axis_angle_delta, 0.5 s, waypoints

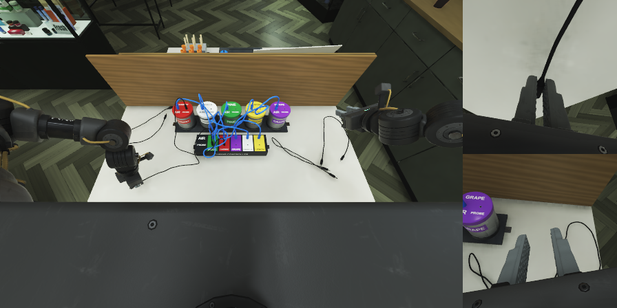R 517 -418 268, 80 0 -60, 19 -95 26, 28. L 305 413 51, -15 26 -95, -81 -59 -3, 9. Base. Head 0 63. Camera 113 1 705, 46 0 -89, 0 -100 0

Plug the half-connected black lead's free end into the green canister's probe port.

right position: 0.0 -0.1 -0.1; rotation: 0.95 0.10 0.28 0.1
left position: 7.1 -11.7 7.7; rotation: -0.70 -0.69 -0.17 32.0; gripper: 0.0
base: 0.0 0.0 0.0
